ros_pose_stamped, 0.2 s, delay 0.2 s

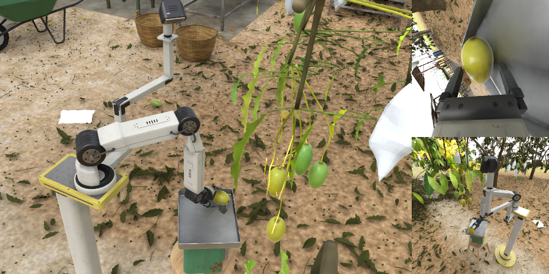R 387 388 422, 17 75 -64, -13 -63 -77, 68. Camera 862 -744 1618, -35 73 -59, 89 45 3
pose: {position: {x: 0.3867, y: 0.3878, z: 0.4215}, orientation: {x: -0.901, y: 0.093, z: -0.051, w: 0.421}}
gripper: {position: 0.0680}

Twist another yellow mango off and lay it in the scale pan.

pose: {position: {x: 0.4071, y: 0.3360, z: 0.4626}, orientation: {x: -0.897, y: 0.035, z: -0.082, w: 0.434}}
